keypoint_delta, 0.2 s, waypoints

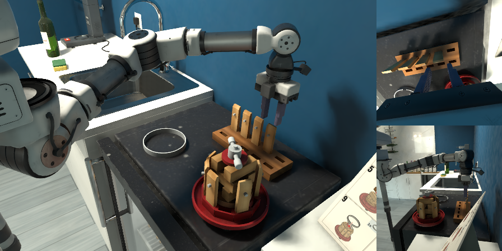R 237 416 693, 0 100 0, 57 0 -82, 39. Base. Camera 568, 0 54 84, 100 0 0

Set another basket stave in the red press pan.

R500509500 B500500500
